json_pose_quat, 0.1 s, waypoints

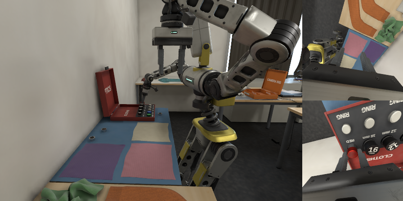R 310 -483 67, 26 -6 -97, 20 98 -1, 31. L 314 337 412, 0 0 -100, 100 -2 0, 50. Base. Camera 461 841 466, -16 -95 -28, -99 17 0
{"right": {"position": [0.310, -0.483, 0.067], "rotation": [0.131, 0.102, 0.986, -0.016], "gripper": 0.031}, "left": {"position": [0.314, 0.337, 0.412], "rotation": [0.000, 0.716, 0.698, -0.001], "gripper": 0.050}, "base": [0.000, 0.000, 0.000]}

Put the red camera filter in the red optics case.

{"right": {"position": [0.310, -0.482, 0.056], "gripper": 0.025}, "left": {"rotation": [0.002, 0.717, 0.697, 0.001]}}
